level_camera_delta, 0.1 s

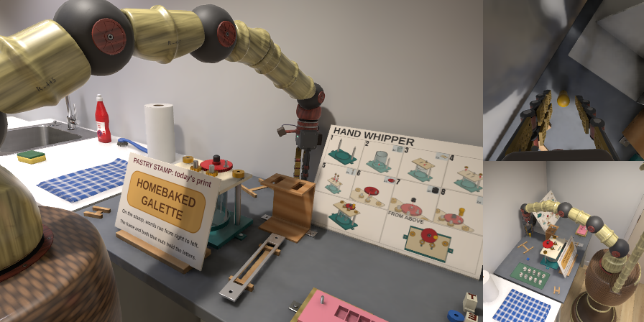R 210 390 942, 0 100 -1, 1 -1 -100, 43. Base. Camera 448, 1 33 95, 100 -3 0

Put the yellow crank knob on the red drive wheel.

R500514500500500500460 B500500500
